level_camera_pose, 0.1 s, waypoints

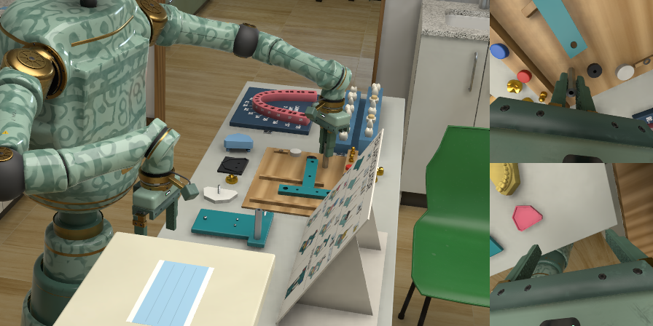R -138 853 1401, 0 100 0, -40 0 -92, 110. L 260 918 1985, -1 100 0, -55 0 83, 15. Base. Camera 974, 2 44 90, 100 -4 0
R466713600500600500460500408110 L565729746499600500445500583015 B500500500

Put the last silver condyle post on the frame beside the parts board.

L564723745500600500445500583000
